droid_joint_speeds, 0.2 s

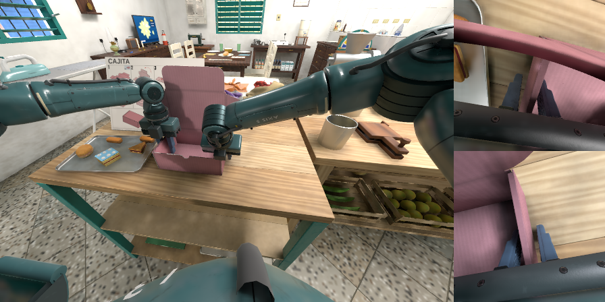R joints 113 -2 -116 89 -95 65 -86, 501 67 840, 47 -1 -88, -2 -100 0, 24. L joints 107 48 -111 90 102 -83 39, 506 273 843, 0 0 -100, -1 -100 0, 24. Torso joints 251. Base. Camera 113 10 1189, 76 9 -64, 12 -99 0

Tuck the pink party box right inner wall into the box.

[0.02, 0.01, 0.01, 0.01, 0.01, 0.01, -0.01, 0.78, 0.01, 0.00, 0.01, 0.01, 0.00, -0.01, 0.00, 0.78, 0.004, 0.000, 0.000, 0.00]
